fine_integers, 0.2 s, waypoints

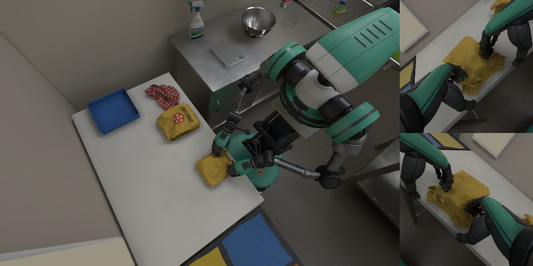R 444 -77 841, 0 16 -99, 96 28 5, 64, tips 15 8 124, 21 86 126, 5 87 125, -12 86 121, -28 90 109. L 443 48 842, 0 -16 -99, -96 27 -4, 64, tips 15 -8 124, 22 -86 125, 4 -87 125, -12 -87 121, -27 -88 109. Base. Camera 826 164 1916, -27 -34 -90, -84 54 5
44360,-7709,84130,-18170,-24385,-2016,6403,1527,772,12406,2074,8642,12563,455,8708,12522,-1233,8626,12143,-2782,9005,10896,44263,4779,84167,18310,-24265,1912,6399,1501,-769,12414,2171,-8645,12495,406,-8692,12501,-1212,-8655,12140,-2739,-8829,10917,0,0,0

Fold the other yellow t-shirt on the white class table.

43473,-7695,83818,-18131,-24531,-2411,6307,1524,682,12493,2058,8599,12566,483,8607,12510,-1225,8709,12195,-2783,9019,10908,43369,4799,83886,18358,-24348,2287,6294,1495,-731,12382,2071,-8636,12595,347,-8605,12512,-1207,-8659,12136,-2790,-8810,10879,-8,-1,0
